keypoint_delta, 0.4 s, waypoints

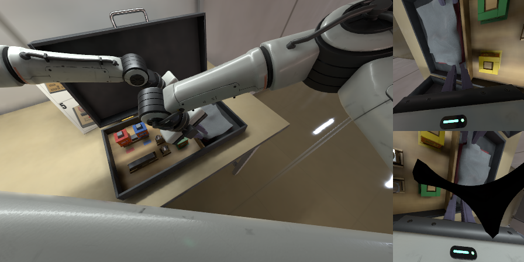R 20 406 279, 40 85 34, 73 -52 45, 14. L -62 406 422, 38 85 37, -73 52 -44, 14. Base. Head 6 54. Camera 1267, 0 81 58, 100 0 0

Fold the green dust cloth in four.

R481450475500500500500499500 L481450475500500500500500500 B500500500
